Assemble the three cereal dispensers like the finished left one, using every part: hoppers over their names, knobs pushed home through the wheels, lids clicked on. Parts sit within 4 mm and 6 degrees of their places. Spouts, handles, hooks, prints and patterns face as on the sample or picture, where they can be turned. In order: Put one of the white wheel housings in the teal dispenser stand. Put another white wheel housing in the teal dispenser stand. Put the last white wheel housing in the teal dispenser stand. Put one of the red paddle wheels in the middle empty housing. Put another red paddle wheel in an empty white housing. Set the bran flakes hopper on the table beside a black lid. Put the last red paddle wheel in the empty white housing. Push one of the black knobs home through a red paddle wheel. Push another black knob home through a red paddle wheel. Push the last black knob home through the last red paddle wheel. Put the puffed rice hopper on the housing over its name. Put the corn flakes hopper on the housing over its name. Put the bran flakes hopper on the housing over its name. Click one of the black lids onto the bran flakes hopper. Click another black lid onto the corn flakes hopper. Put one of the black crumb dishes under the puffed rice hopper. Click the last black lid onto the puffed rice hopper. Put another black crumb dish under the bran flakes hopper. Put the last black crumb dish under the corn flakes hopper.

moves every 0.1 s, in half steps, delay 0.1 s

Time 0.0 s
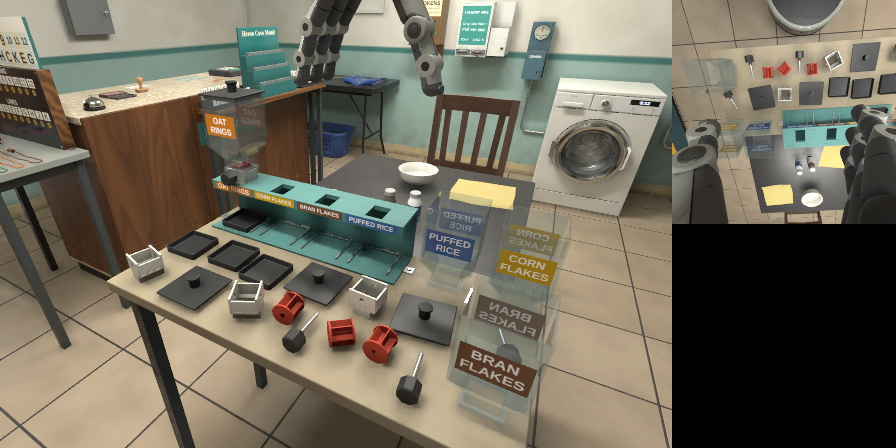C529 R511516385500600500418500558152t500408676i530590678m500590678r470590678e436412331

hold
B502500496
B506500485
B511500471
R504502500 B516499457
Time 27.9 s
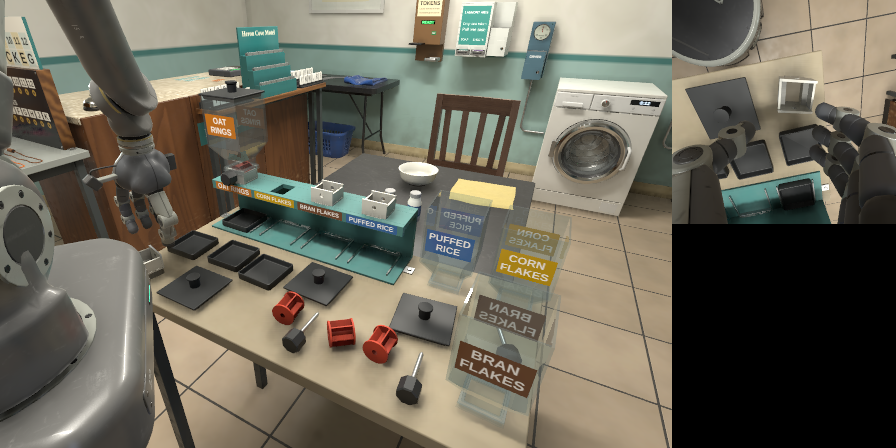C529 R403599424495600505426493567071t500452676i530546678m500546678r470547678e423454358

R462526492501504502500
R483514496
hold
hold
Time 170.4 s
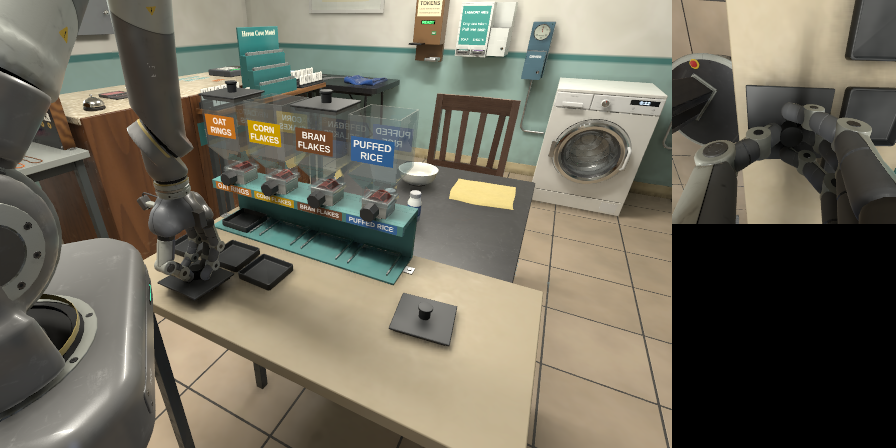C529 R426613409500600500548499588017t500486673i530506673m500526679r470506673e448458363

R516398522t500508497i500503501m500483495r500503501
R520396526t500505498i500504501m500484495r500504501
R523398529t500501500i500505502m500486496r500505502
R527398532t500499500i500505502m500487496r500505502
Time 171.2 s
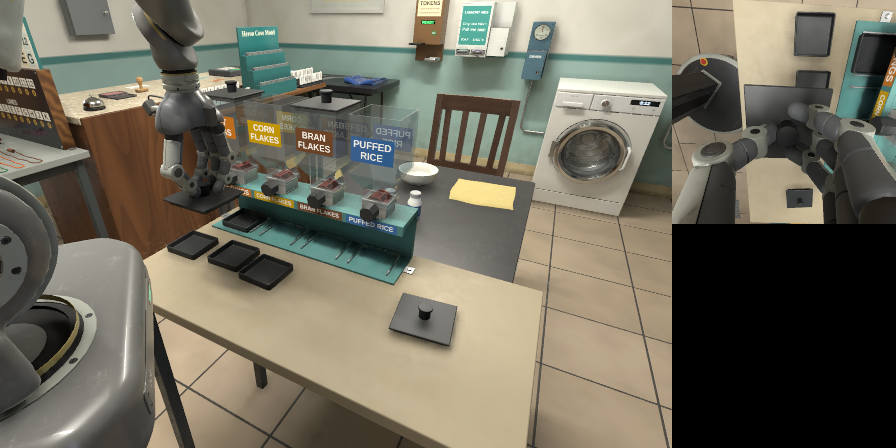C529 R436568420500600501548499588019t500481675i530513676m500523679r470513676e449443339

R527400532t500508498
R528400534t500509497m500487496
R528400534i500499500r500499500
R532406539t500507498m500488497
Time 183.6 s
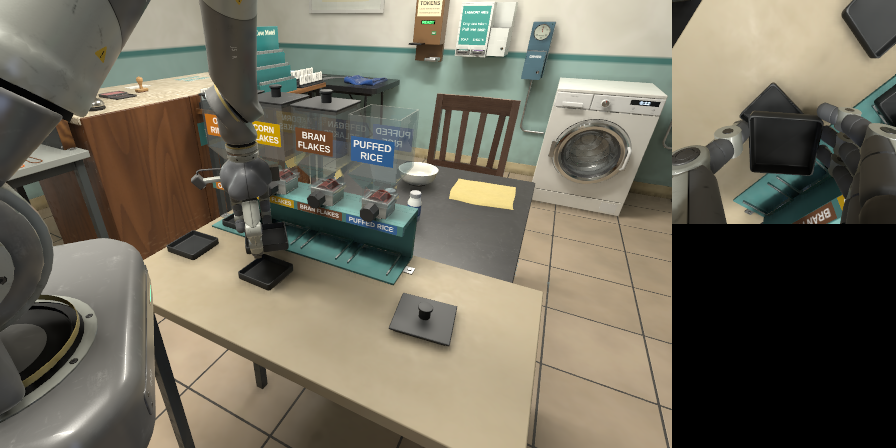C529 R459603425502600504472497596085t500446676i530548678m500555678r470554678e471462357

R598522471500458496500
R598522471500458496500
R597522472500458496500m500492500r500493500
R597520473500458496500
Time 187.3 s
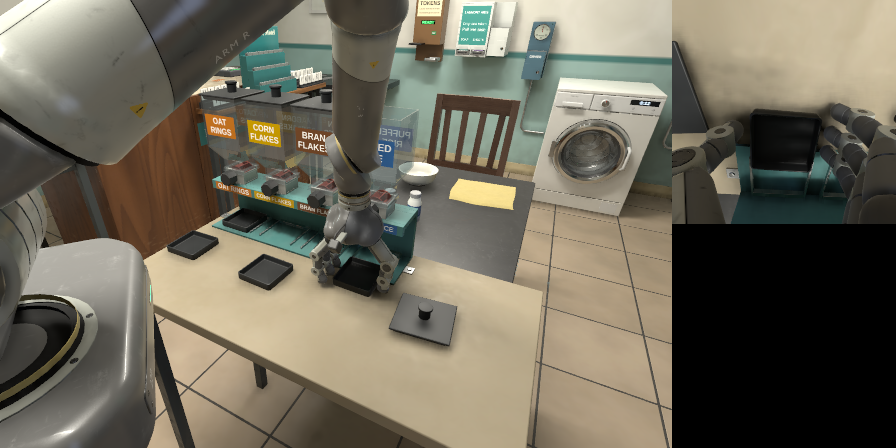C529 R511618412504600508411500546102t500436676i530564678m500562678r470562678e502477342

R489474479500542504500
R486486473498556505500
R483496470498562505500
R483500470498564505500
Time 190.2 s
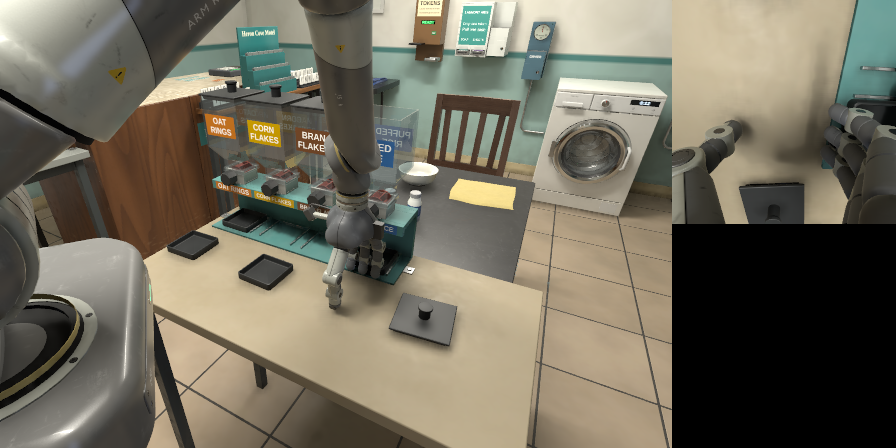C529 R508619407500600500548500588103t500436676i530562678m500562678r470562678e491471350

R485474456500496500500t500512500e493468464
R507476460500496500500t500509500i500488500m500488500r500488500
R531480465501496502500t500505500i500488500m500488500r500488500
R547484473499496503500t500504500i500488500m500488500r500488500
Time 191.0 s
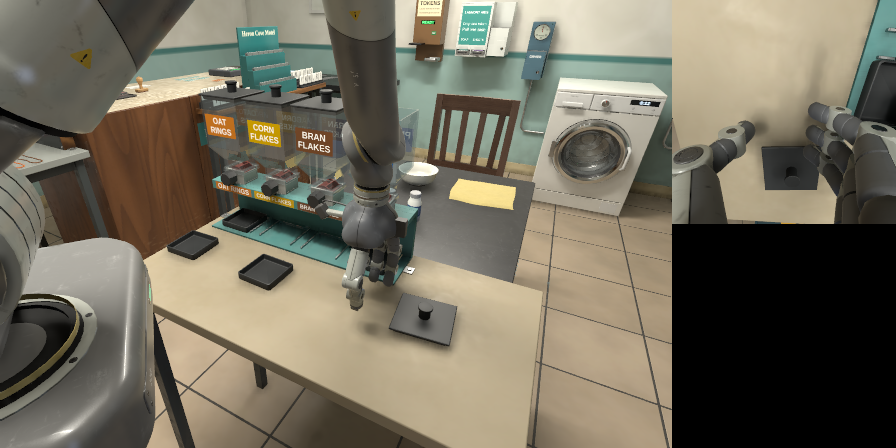C529 R517610393500600500543500590060t500453676i530536678m500536678r470536678e493464336

R555490485t500503500i500499500m500498500r500498500
R555490485500498500500t500511497i500492498m500491498r500491498
R555490485500496500500t500505500i500499500m500499500r500498500
R555490487t500511498i500496499m500495499r500495499
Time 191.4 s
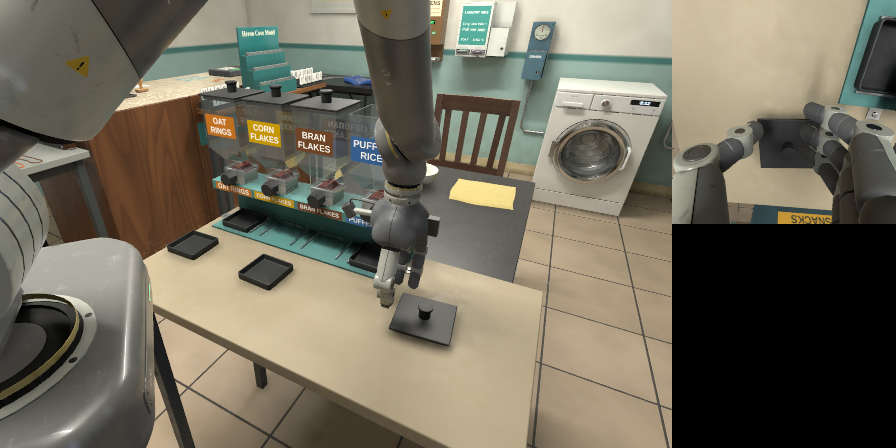C529 R529608390500600500541500591044t500463676i530531678m500531678r470531678e497465332

R555494487500496500500t500501501i500502501m500502501r500502501
R546502487
R535508489499498498500
R517506495r500502500
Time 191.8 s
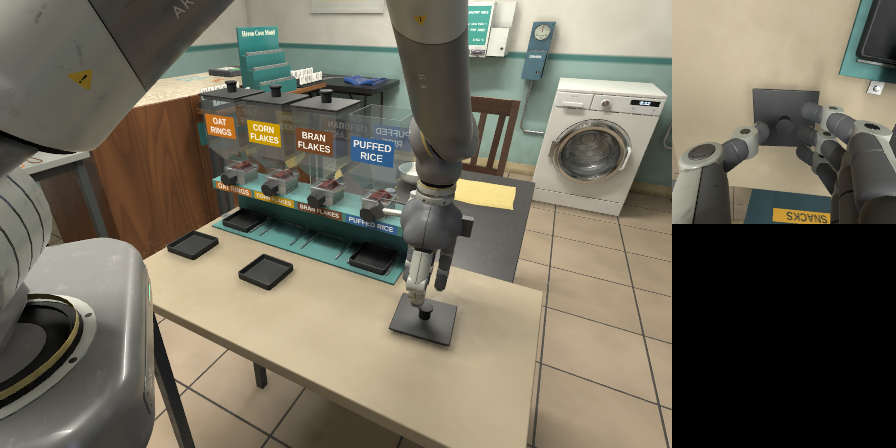C529 R541607386499600500539500592037t500469675i530529678m500529678r470529678e502468328

Rm500501500r500501500
hold
hold
R500512500
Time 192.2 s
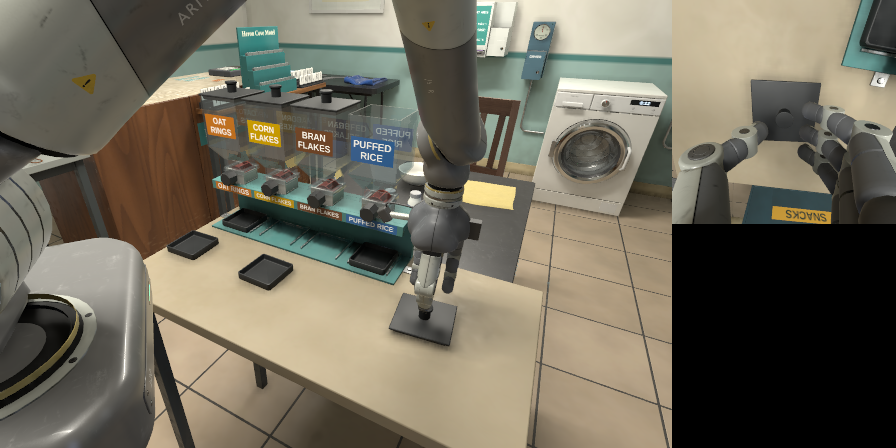C529 R543607386500600500538500592039t500468676i530530678m500530678r470530678e503469328

R500526500
R500536500
R500538500
R500534500
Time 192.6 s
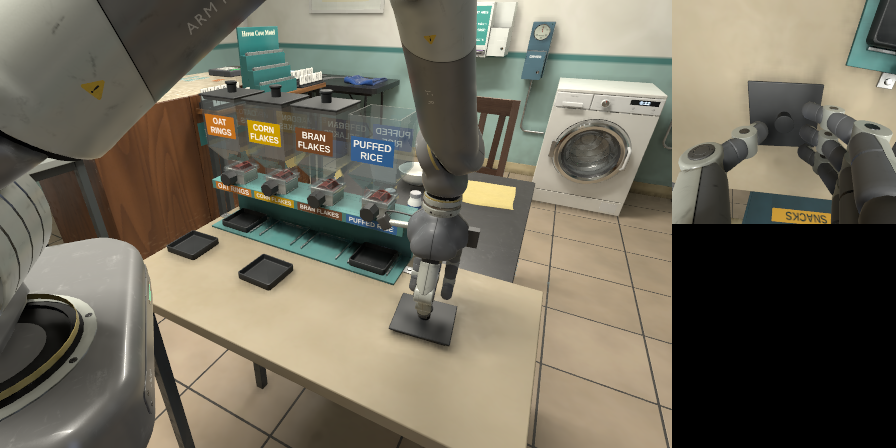C529 R543612386500600500538500592039t500468676i530530678m500530678r470530678e504472330

R500528500
R498516501
hold
hold
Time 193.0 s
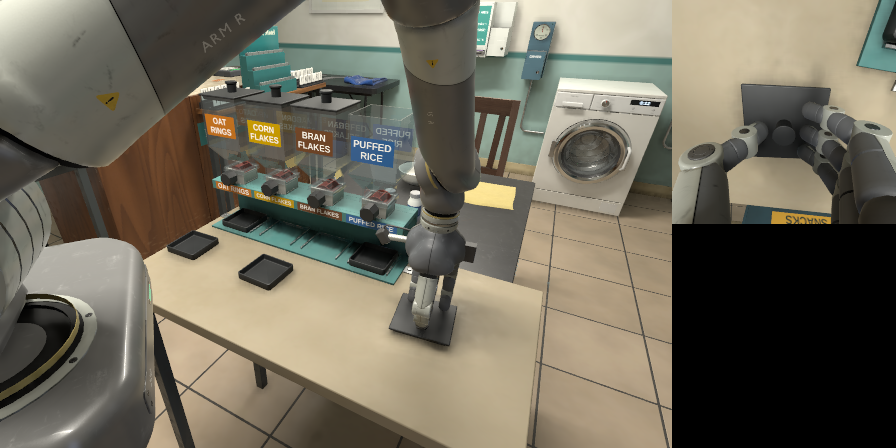C529 R543618386500600500538500592039t500468676i530530678m500530678r470530678e506475332

Rt500504500i500496500m500496500r500496500
Rt500512500i500488500m500488500r500488500
Rt500512500m500488500r500488500
Rt500505498i500498499m500497499r500497499
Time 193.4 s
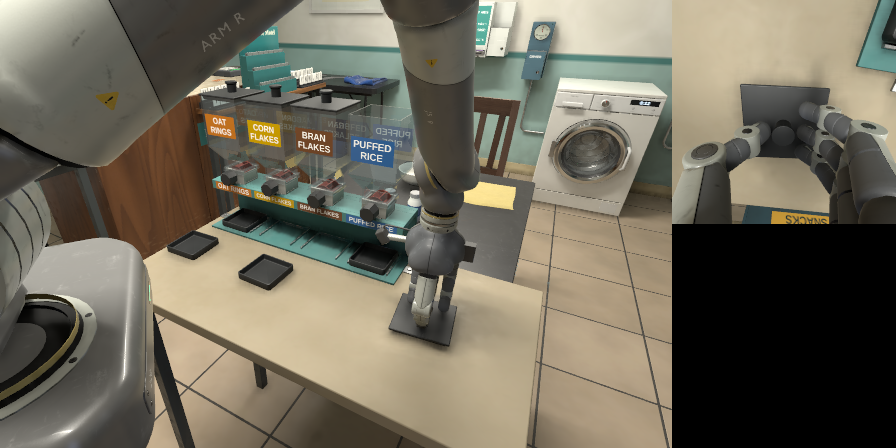C529 R543618386500600500538500592027t500473676i530524678m500524678r470524678e506475332

Rt500516494i500493497m500493497r500493497
Rt500524488i500489495m500487494r500489495
Rt500526488i500487495m500484494r500487495
Rt500523489i500490497m500480494r500489497
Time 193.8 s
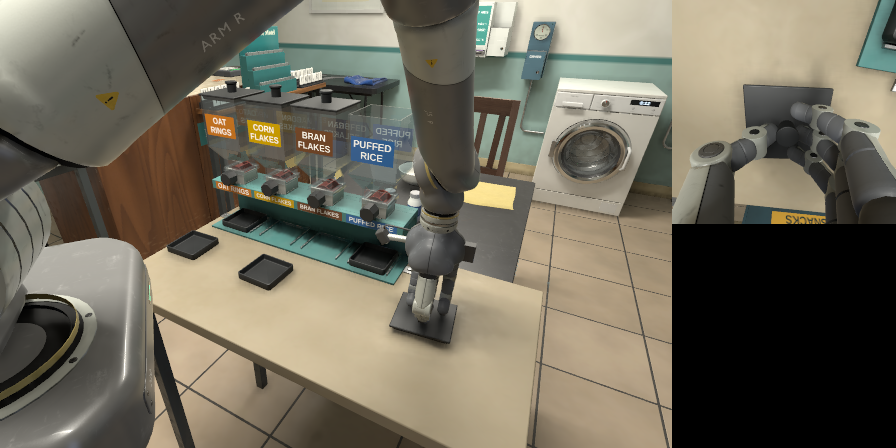C529 R543618386500600500538500592018t500483673i530514674m500524678r470513675e506475332

Rt500520491i500494499m500477493
Rm500476492
Rt500517493m500477493r500499500
R500500500t500514494i500501501m500481495r500501501
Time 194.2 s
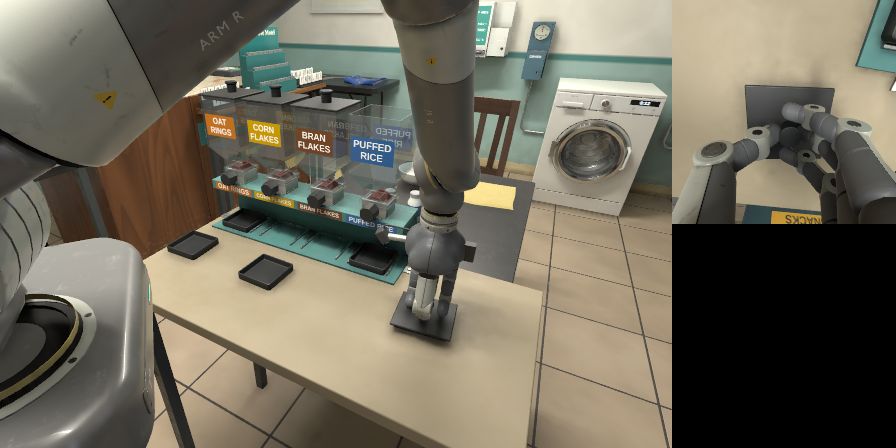C529 R543618386500600500538500592017t500485673i530506673m500525678r470505673e506475332

R500482500t500512495i500502501r500503501
R500460500t500510496i500503501m500482495r500503501
R494432502t500508497i500504501m500480494r500504501
R485410506500502500500t500507498i500504502r500503502
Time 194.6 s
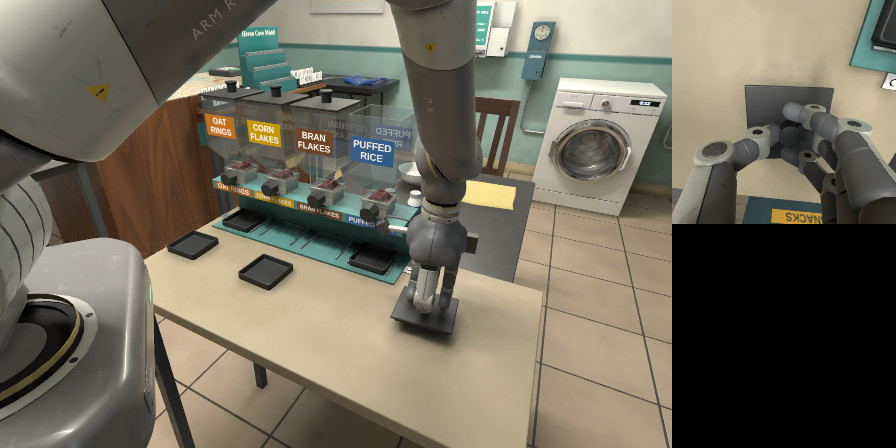C529 R543612386500600500538500592017t500485673i530508674m500525679r470508674e505472330

R477398512t500506498
R468398516501502502500m500482494r500502501e452448475
R461400517501504502500t500506498i500502501m500486496e449452478
R460402517498504501500t500505499m500487496r500502501e445454484
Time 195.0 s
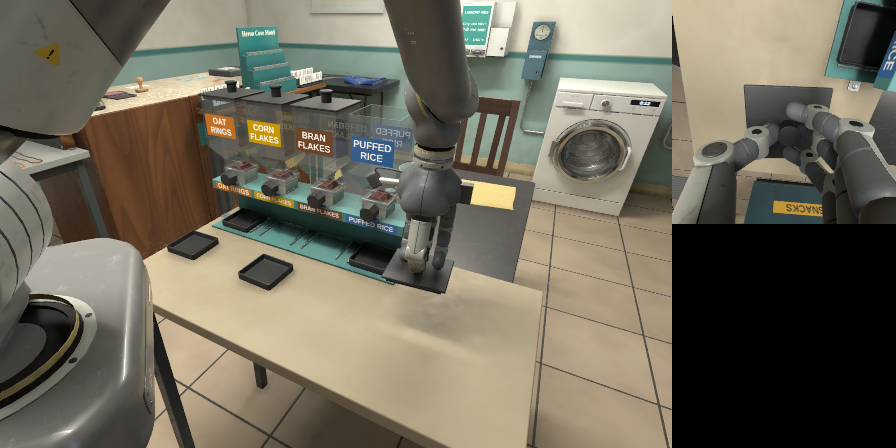C529 R537590389500600501540499592017t500484674i530511675m500524679r470511675e495460325

R457402521498502501500t500504499m500485496
R455402522t500504499i500502501m500484495
R457402521501504502500t500504498m500487495r500502500
R457402521t500503498m500489496
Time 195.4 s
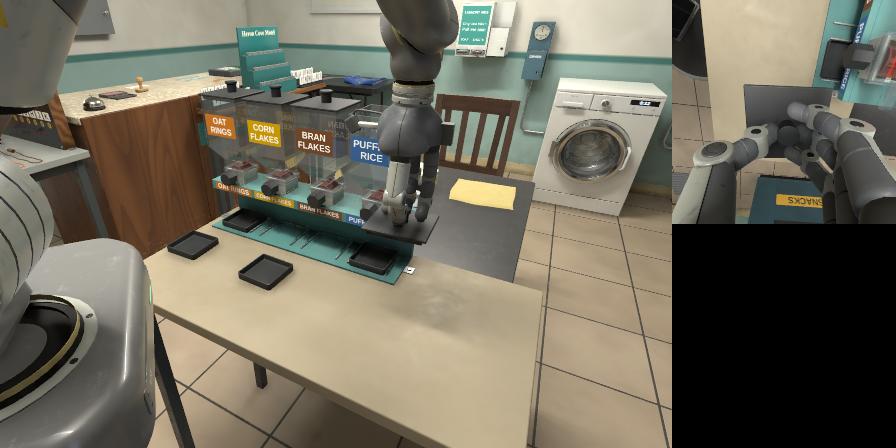C529 R528568393501600501542499591018t500482675i530513676m500523679r470512676e482450322

R457402521498502501500t500503499i500502500r500502500
R457402521498502501500t500505499i500501500m500487496
R457402521t500508497i500499499m500486495r500499499
R457402523500504500500t500510496i500498499m500485495r500498499
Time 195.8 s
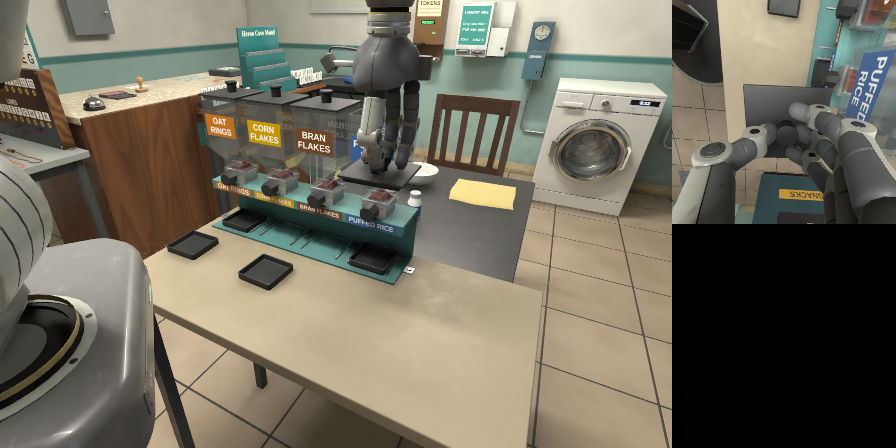C529 R518546398501600501544499590018t500480675i530514676m500522679r470514676e469443320

R464406533i500497499r500497499
R473414544499502503500r500498500
R493438564499504503500t500510497m500484495
R514464579
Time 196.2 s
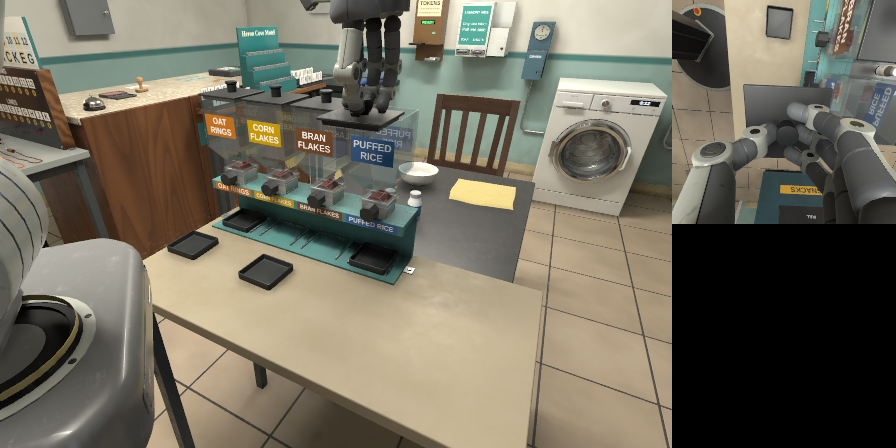C529 R511526406500600501546499589018t500481675i530512675m500522679r470512675e462441320

R529492583
R537510582500502500500
R540518578t500508498i500500501m500487496
R539520575t500507498i500501501r500501501
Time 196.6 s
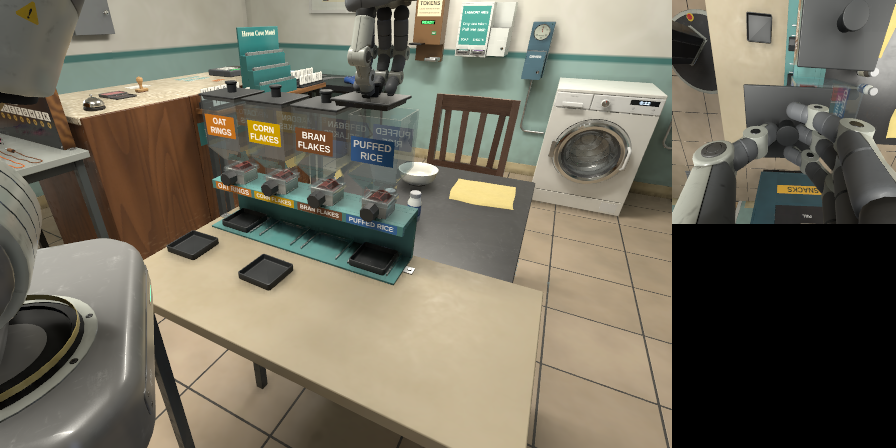C529 R517525424500600500547500588018t500481675i530512675m500523679r470511675e474449333

R533518562502502499500t500506498
R523512544t500504499i500502501m500488496r500502501
R511506521t500503499
R504500505t500502499i500503501m500490497r500502501
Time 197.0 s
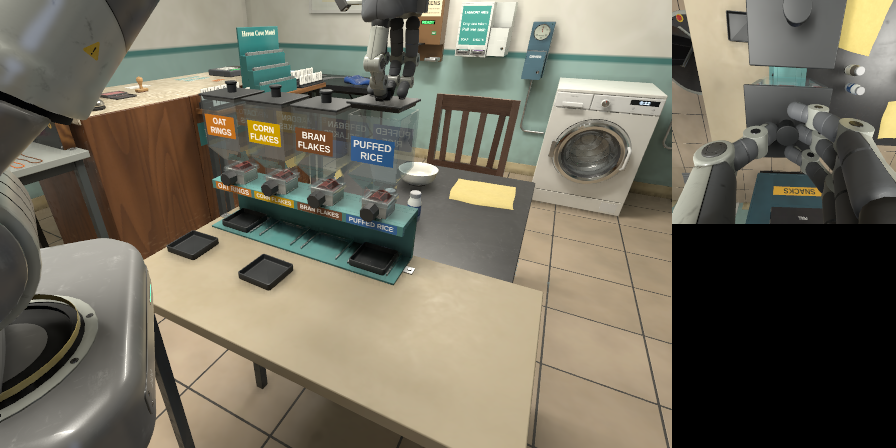C529 R524528436500600500548500588018t500481676i530513677m500523679r470513676e481460346

R502498499
Rm500491497
R500502500m500490497r500501500
R499508498502500499500t500504499
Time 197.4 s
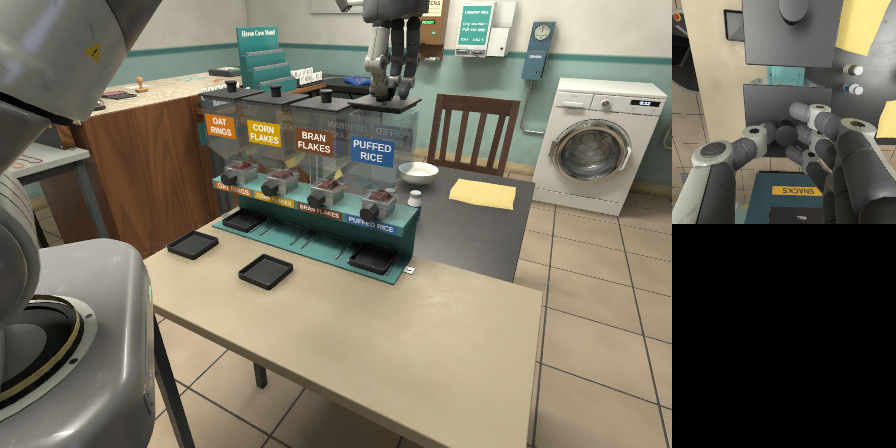C529 R524529436500600501548499588019t500479676i530515677m500522679r470514677e482461347

R498516496504500498500t500505499m500489497
R498520496t500505498i500500499m500489496
R499520498t500506498
R500520500m500490497
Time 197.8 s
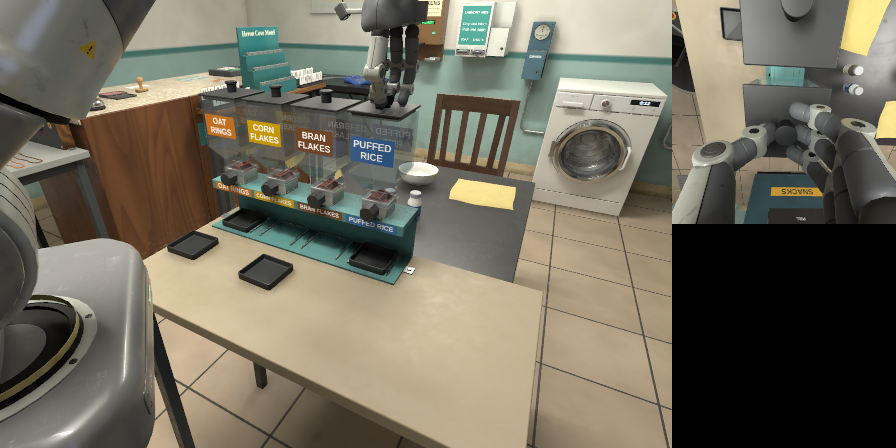C529 R524532436501600502548498588019t500479676i530515677m500521679r470515677e482460345

R500522500i500499500m500489496r500499499
R501528502t500508498i500498500m500488496r500498499e512506497
R501530502t500511496m500490497r500498499
Rt500512495i500498499m500489497r500497499
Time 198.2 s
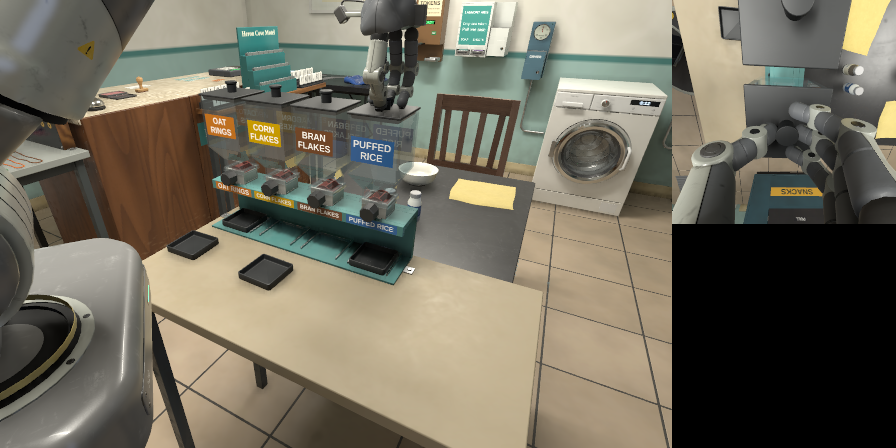C529 R524533436501600502548497588019t500480675i530514676m500523679r470514676e483460345

R501524502i500498499m500488497
R503512503t500513495i500498499m500487497
R503502501t500514495i500498500m500486497r500498500
R501500502
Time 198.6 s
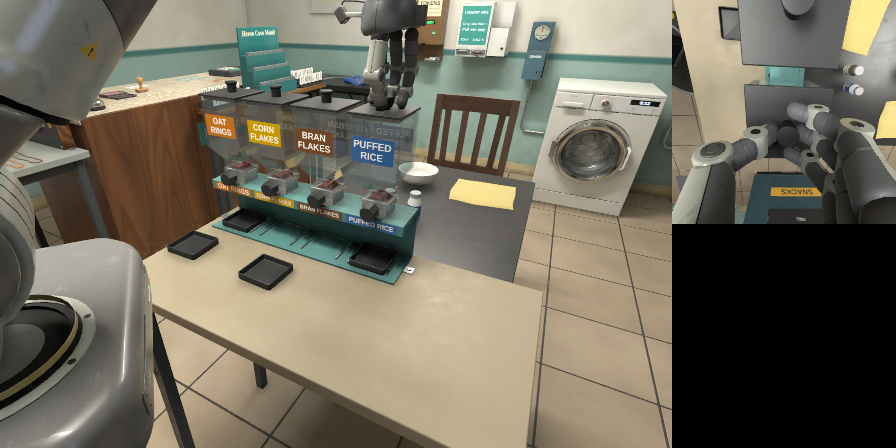C529 R524533436501600502548497588018t500482674i530512675m500524678r470511676e483460344

R500500500
Rt500510496m500486496
Rt500508497i500501500m500487497r500501500
Rt500506498m500490498
Rt500502499m500497499
Rt500499500m500501500
Rt500498500i500502500m500502500r500502500
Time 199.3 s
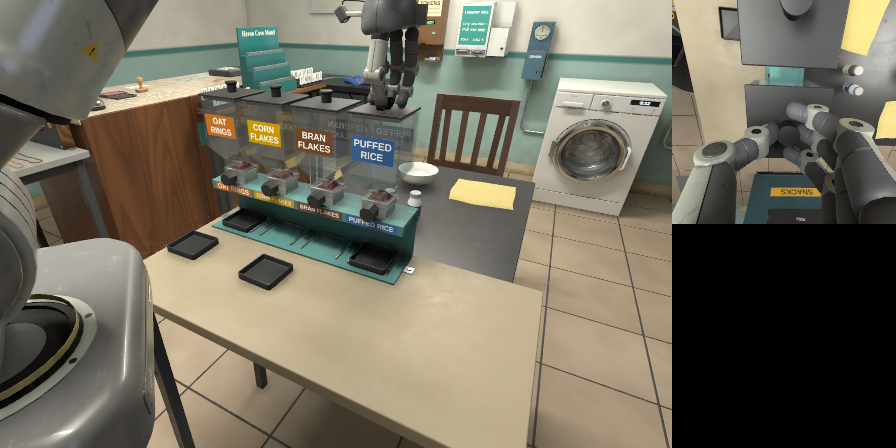C529 R524533436501600502548497588019t500482675i530512676m500525679r470511676e483460344

Rt500497500i500503500m500503500r500503500
Rt500496500i500505500m500505500r500505500
Rt500486500i500515501m500512499r500516501
Rt500484500i500515502m500513499r500516502
Rt500484500i500513502r500513502
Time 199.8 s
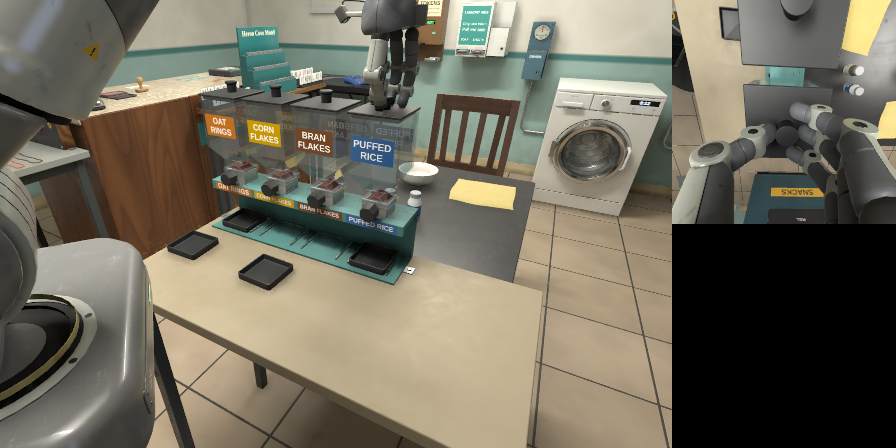C529 R524533436501600502548498588029t500477675i530518676m500530679r470517676e483460345

Rt500487500m500500499r500507501
R500498500t500491501m500494500
R500482500t500495501m500493500
R498464494500498500500t500494500i500509500m500503500r500509500
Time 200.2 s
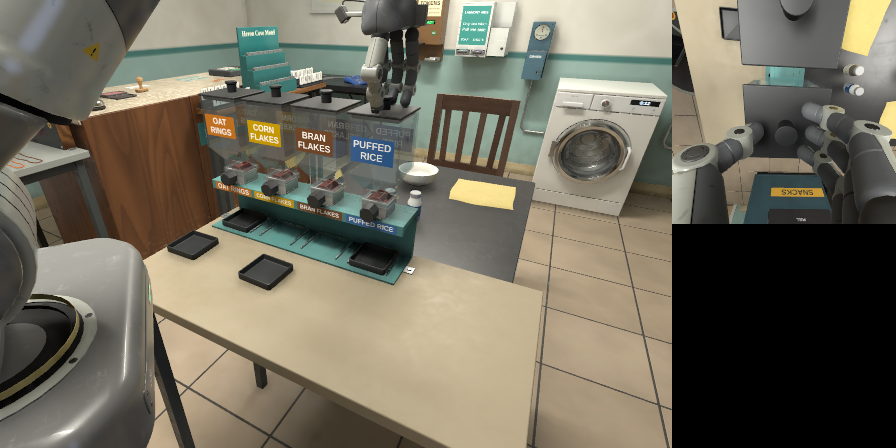C529 R524533436501600502548498588051t500461675i530530678m500536678r470530678e483460345

R487452475500490500500t500489500i500518500m500514500r500517500
R475452452499482498500t500482500i500524500m500523500r500524500
R463460429499476498500t500479500i500525500m500525500r500525500
R455470415498470501500t500484500
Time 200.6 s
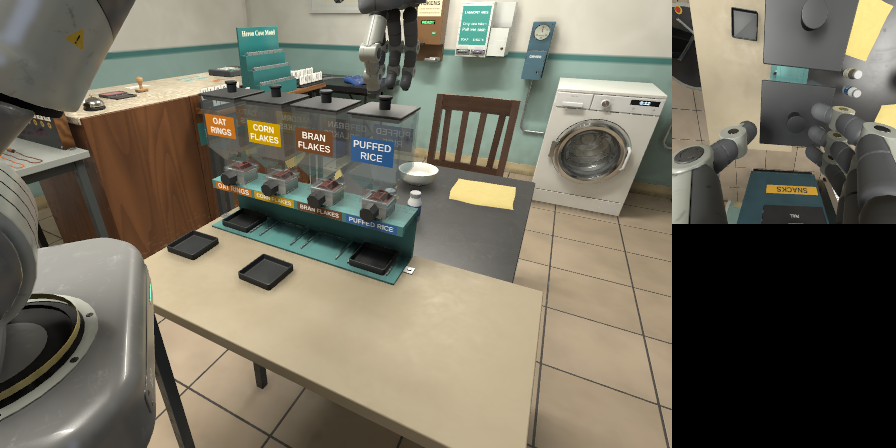C529 R521524431501600502542497591071t500451676i530545678m500545678r470545678e479455340

R448478416498466501500
R447488423498464501500m500503500
R444506437498464501500
R443524455498464501500
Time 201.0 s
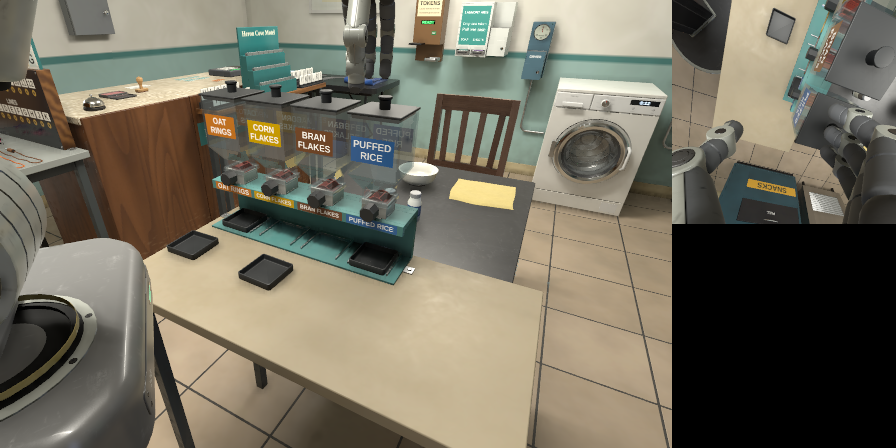C529 R510519413502600502517497598103t500436676i530562678m500562678r470562678e465443323

R441546475496464502500
R438562492496464502500
R440574506498466501500
R438580513500466500500
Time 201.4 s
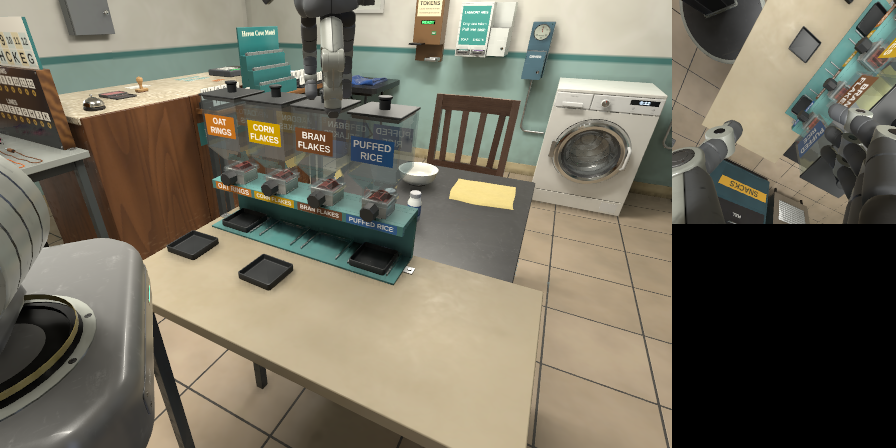C529 R497528407501600501489499599103t500435676i530562678m500562678r470562678e456439318

R440582517500466500500
R441582519500468500500
R441582519500468500500e533516525
R440582517500466500500
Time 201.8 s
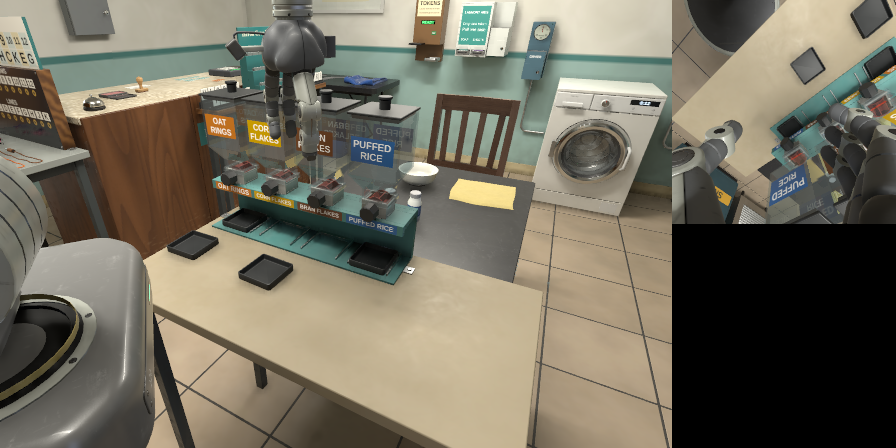C529 R483546410501600501464500593104t500435676i530562678m500563678r470562678e459440321

R443582518500466500500
R443582518501468502500
R446584517501470502500
R454586513502470499500
